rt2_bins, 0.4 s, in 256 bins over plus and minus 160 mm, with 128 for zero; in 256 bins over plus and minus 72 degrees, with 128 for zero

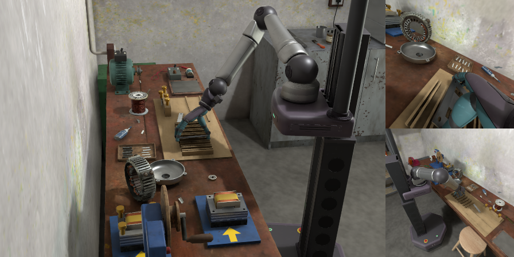R 457 -61 55, -6 30 -95, 96 29 4, 96, tips 16 -16 120, 21 117 118, 4 112 122, -13 111 119, -27 105 102. Base. Camera 387 1650 994, 4 -89 -46, -100 -5 2

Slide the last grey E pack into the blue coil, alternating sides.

0 127 130 114 101 123 129 0 127 128 129 128 127 128 128 128 128 128 126 129 128 128 128 128 128 128
